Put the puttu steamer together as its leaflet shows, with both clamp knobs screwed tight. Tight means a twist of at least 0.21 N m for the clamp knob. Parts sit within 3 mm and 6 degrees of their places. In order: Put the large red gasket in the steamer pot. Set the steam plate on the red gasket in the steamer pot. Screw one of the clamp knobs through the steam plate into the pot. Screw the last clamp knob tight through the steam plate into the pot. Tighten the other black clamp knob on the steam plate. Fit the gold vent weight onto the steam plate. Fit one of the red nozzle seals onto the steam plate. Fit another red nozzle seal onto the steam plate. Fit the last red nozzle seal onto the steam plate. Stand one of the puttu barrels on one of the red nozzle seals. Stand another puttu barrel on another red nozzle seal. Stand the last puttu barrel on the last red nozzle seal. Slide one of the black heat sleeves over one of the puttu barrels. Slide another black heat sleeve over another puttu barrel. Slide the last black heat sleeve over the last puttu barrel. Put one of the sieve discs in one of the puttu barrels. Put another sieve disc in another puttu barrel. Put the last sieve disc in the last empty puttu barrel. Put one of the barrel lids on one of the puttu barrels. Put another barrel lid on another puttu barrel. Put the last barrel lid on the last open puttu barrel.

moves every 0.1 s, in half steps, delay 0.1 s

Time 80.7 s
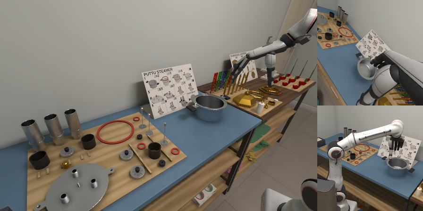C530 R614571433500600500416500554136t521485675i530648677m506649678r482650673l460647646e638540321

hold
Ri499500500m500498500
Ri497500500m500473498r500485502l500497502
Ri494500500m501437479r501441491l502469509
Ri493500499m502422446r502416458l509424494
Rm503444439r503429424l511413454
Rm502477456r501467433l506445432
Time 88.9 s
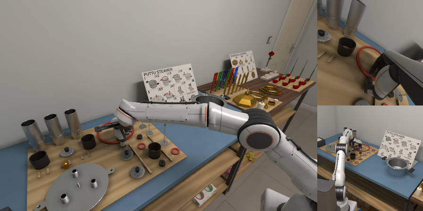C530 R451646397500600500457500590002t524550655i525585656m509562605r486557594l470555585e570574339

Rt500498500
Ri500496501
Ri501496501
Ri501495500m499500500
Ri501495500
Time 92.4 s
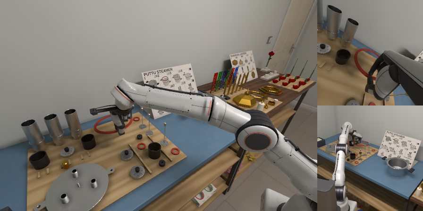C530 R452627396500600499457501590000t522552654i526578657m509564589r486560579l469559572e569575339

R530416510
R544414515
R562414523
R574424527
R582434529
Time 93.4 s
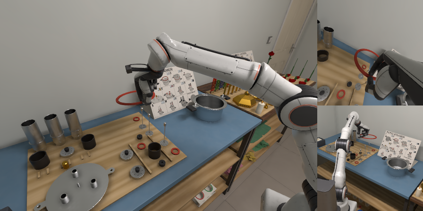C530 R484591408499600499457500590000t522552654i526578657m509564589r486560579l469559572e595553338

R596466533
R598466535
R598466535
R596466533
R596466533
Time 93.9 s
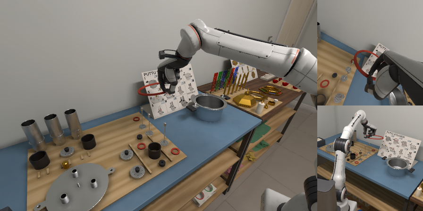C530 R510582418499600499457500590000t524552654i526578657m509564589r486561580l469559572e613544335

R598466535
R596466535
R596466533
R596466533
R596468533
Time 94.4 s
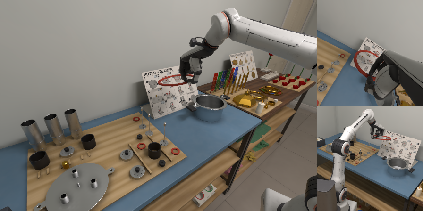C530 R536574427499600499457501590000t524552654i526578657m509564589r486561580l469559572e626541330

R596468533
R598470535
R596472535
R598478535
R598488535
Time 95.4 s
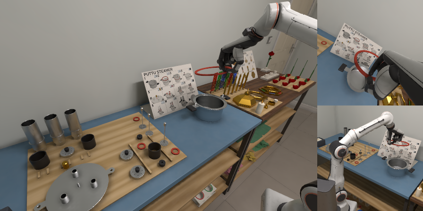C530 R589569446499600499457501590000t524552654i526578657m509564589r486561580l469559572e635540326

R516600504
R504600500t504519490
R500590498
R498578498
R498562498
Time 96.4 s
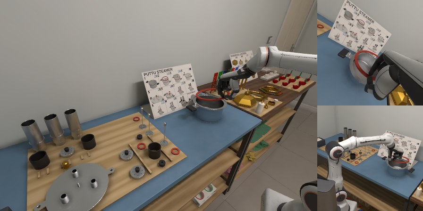C530 R594605448500600499457501590000t524552654i526578657m509564589r486561580l469559572e637539320

hold
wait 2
R498498498
Rt503519491i505478484
hold
hold
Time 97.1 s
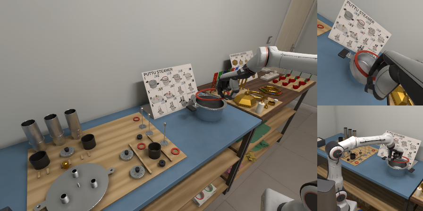C530 R593605448500600499457501590000t524552654i526578657m509564589r486561580l469559572e637539320

R500510498
R500520496
R498524494500500502500
R500522496
R500524496
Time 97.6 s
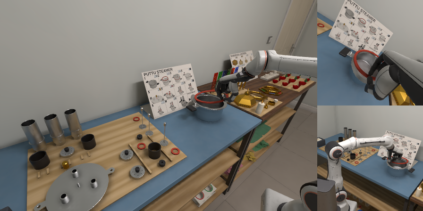C530 R593610447500600499457500590000t524552654i526578657m509564589r486561580l469559572e637539319

R500524496
R500524496502500500500
R500524498
R500524498
R500524500
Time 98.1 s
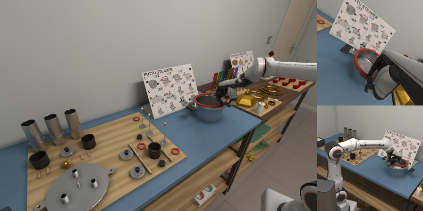C530 R593617447499600500457500590000t524552655i526577657m509564589r486561580l469559572e637539319

R500518502
R498510502
R498506502
R498506504
hold
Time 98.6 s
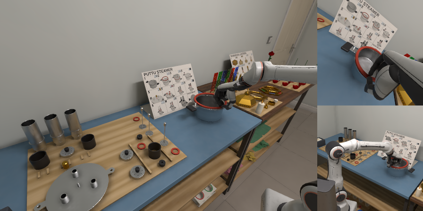C530 R593621447499600500456500590000t524551655i527577657m509564589r486561580l469559572e637539320

hold
hold
Rt502515493i503484489
Rt501505498i501494497
Rt500499500i499500500
Rt499498500i499502500
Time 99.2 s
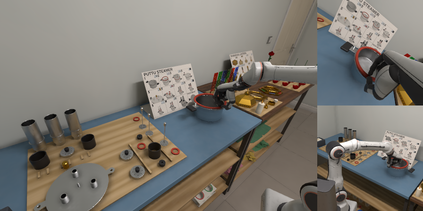C530 R593621448499600500457500590000t525551655i527577657m509564589r486561580l469559572e637539321

Rt500497500i500503500
Rt500496500i500505500m500499502r500499501l500499501
Rt500494500i499509500m500499508r500497504l501498505
Rt500497500r500495507l500498504
Ri499505500m499500509r500498509l501498508
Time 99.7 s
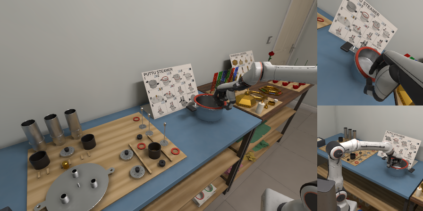C530 R593621448499600500457500590007t525546655i526585657m509563594r486559582l469558575e637539321

Ri499501500m499500508l500499505
R500496498m500499507r500499504l500500504
R500482498m500500503r500500503l501500502
R500466500m500500502r500500503l501500502
R500460500m500500502r500500503l501500502
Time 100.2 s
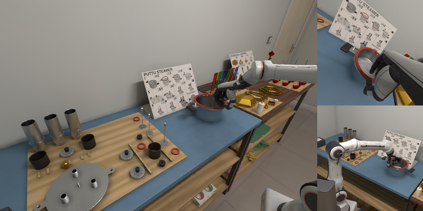C530 R593618448499600500457499590008t524545655i525588657m509562603r486557591l469556582e637539320

R500464498l500500502
R500476498l500499502
hold
hold
hold
hold
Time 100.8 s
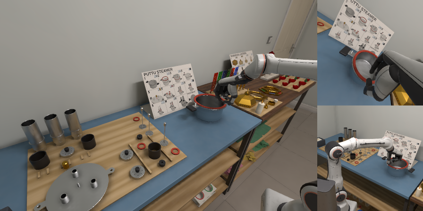C530 R593612447499600500457500590008t524545655i525588657m509562605r486557594l469555585e637539320

Rt500496505i499505506m499500506
Rt500480517i497525519m498503527
Rt500458522i503546522m497532559
Rt499451515i506546513m498577564
Rt499462504i506530501m501574542
Rt497481498i507515497m503552513
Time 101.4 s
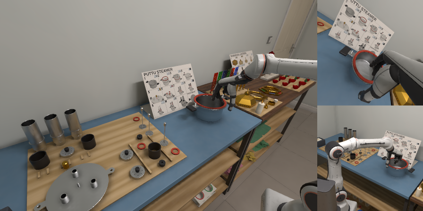C530 R593612448499600500457500590106t524498678i528639680m506612675r486557594l469555585e637539320

Rt498491498m503522500
Rm501511499
hold
hold
R500492500e500494502
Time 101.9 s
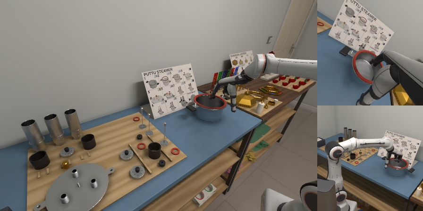C530 R593612448499600500457500590136t522485675i533648677m509649678r486557594l469555585e637539320

R500482500e500484502
R500470498e500470500
R500460498e500460500
R500452498e500456500
R500444500e500458500
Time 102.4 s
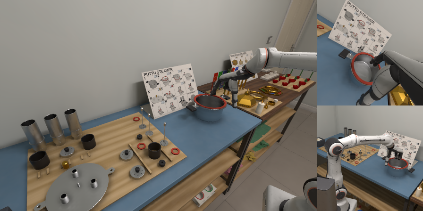C530 R592605448499600500457500590136t522485675i533648677m509649678r486557594l469555585e637534320

R500448500e500458500
R502458498e500460502
R500460498e500460502
R500460498e500460502
R500460498e500460502
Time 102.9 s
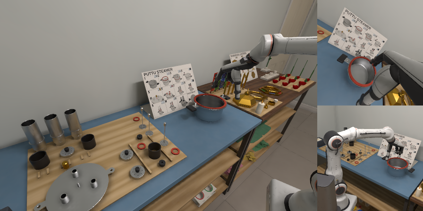C530 R592592448499600500457500590136t522485675i533648677m509649678r486557594l469555585e637522320

R500462500e500460502
R500460500e500460502
R500460498e500460500
R502460498e500460500
R502458498e500460500
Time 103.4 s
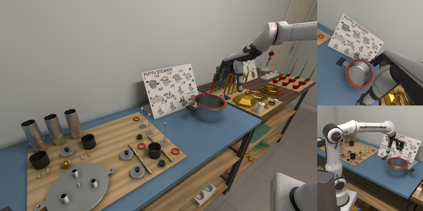C530 R592581448499600500457500590136t522485675i533648677m509649678r486557594l469555585e637511320

R500458500e500460502
R500460500e500460502
R500462498e500460500
R500464498e500460500
R500472498e500460502
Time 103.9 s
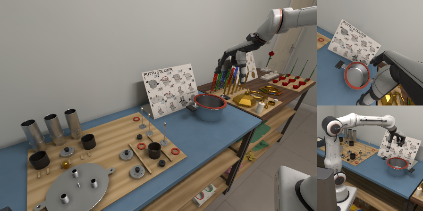C530 R592570448499600500457500590136t522485675i533648677m509649678r486557594l469555585e637500320

R500482500e500472502
hold
hold
hold
R502496498
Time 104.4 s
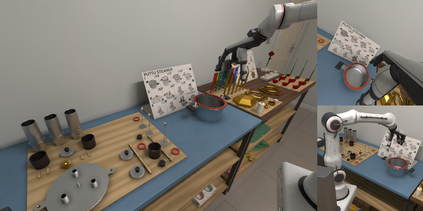C530 R592567448499600500457500590136t522485675i533648677m509649678r486557594l469555585e637494320

hold
R492498492t500507501i500496501m500495500
R470500478500496500500i500495501
R450506463500490500500i500495501m500495500
R435514449500486500500t500503501i500499500m500499500
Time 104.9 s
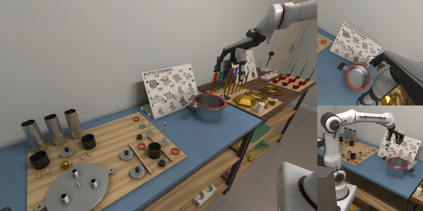C530 R588567445499600500455500589132t522491676i533644678m509645678r486557594l469555585e637494319

R425520443500484500500t500500501i500498500m500497500
R421520441500482500500m500498500
R419522441498480502500t500499500
R419524439498480502500
R419524439498478502500
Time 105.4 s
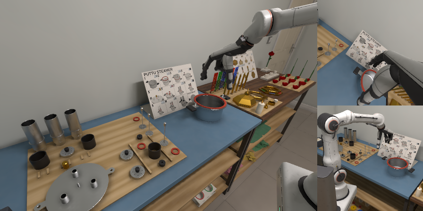C530 R567573429500600500440500580129t522491677i533641678m509642678r486557594l469555585e639494315

R419522439498476502500
R419522441498474502500
R421524441498474502500
R421524441498472504500
R419522439500472504500
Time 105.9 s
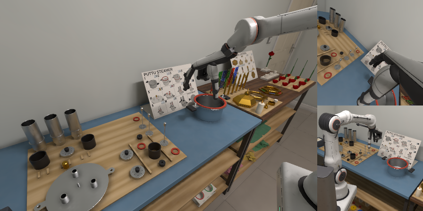C530 R545580413501600500423501564129t522491677i533641678m509642678r486557594l469555585e639494317

R419522441500472502500
R419524439498470502500
R421522441498470502500
R421522441498470504500
R419522441498470504500
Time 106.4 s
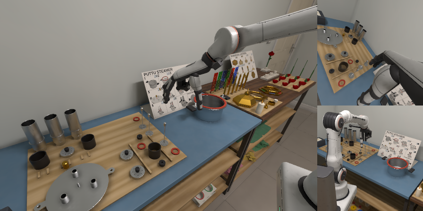C530 R523586396502600501408501540129t522491677i533641678m509642678r486557594l469555585e632495323

R419522443498470504500
R419522443498470504500
R419522441498470502500
R419522439498470502500
R421522441498470504500
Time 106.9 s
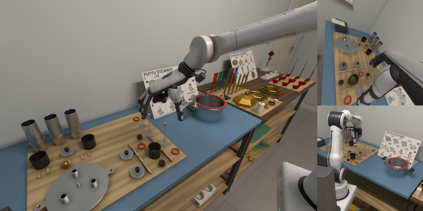C530 R500593380502600501401502512129t522491677i533641678m509642678r486557594l469555585e620497329

R421522443498470504500
R419520441498470504500
R421520441498472504500
R421522441498472504500
R421522443498474502500
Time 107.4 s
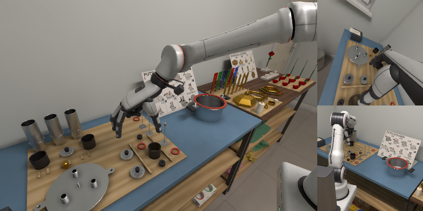C530 R478599363502600501401502484129t522491677i533641678m509642678r486557594l469555585e602503334

R419522443498476502500
R419522441498476504500
R421522441498476504500
R419520443498476504500
R419522443498478504500
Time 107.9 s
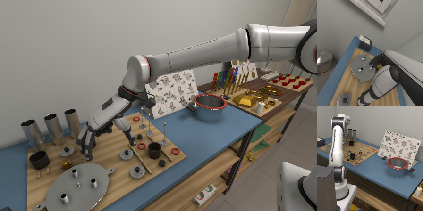C530 R456606347502600501408502461129t522491677i533641678m509642678r486557594l469555585e582516335

R421524443498480504500
R423528445498482504500
R431532451498486504500
R444542461498488502500
R460544474498490504500
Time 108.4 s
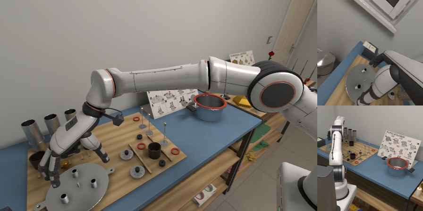C530 R436614332502600501416502446129t522491677i533641678m509642678r486557594l469555585e563538334

R480544488498494504500
R494534498
R500518502
hold
hold
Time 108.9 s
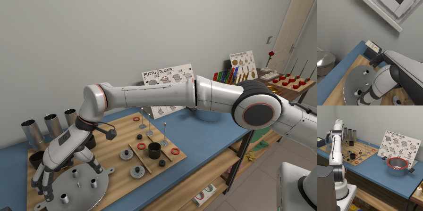C530 R431623329501600500418501442129t522491677i533641678m509642678r486557594l469555585e556550333

hold
hold
R504496502
R506496504
hold
hold
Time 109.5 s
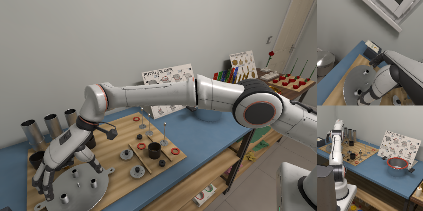C530 R431623329501600500418500442129t522491677i533641678m509642678r486557594l469555585e557549334

hold
R504518500
R506538502
R506548502500498500500
R504540502
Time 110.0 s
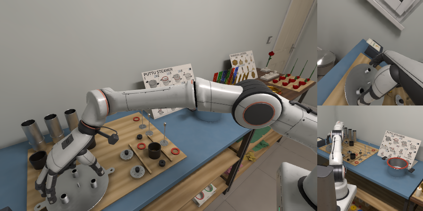C530 R432629329501600500418501442129t522491677i533641678m509642678r486557594l469555585e557550334

R504532500
R504522500
R502508500
hold
hold
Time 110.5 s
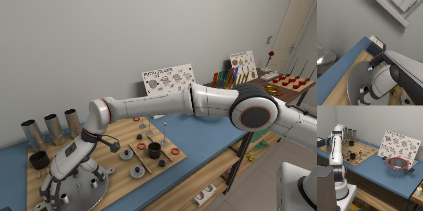C530 R432636329501600500419500442129t522491677i533641678m509642678r486557594l469555585e556552334

Rt500502500i500498500m500497500
Rt500504500i500496500m500495500
Rm500495500
Rt500503500i500496500m500495500
Rt500503500i500496500m500495500
Rt500503500m500495500
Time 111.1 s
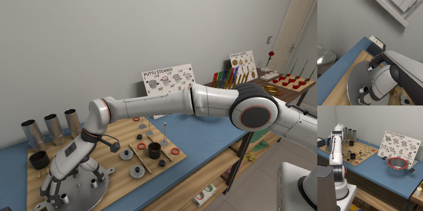C530 R432636329501600500419500442119t522496677i533636678m509636678r486557594l469555585e556552334

Rt500503499i501496499m500495500
Rt500503500i500496500m501500500
Rt499504500i500501500m500501500
Rt500513501i499494501m500493500r500501498l501500498
Rt501528501i499486501m500485499r500500496l501501496
Rt502539499i499479501m500478498r500500496
R502496500m500480498r500500496l501501496
